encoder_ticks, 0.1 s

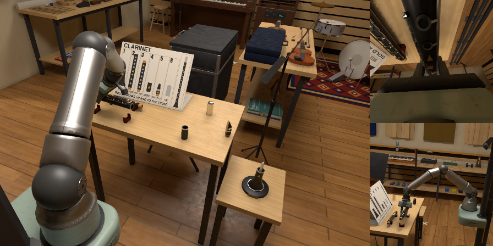R joints -19 49 5 78 34 47 89, 612 351 827, -1 50 -86, -100 -2 0, 30. Torso joints 432. Base. Camera -228 -403 1467, 77 28 -58, 38 -92 6
1827,2604,2106,2934,2435,2583,3062,30,432,0,0,2048

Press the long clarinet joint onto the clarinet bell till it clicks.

1826,2600,2098,2930,2422,2601,3063,0,432,0,0,2048
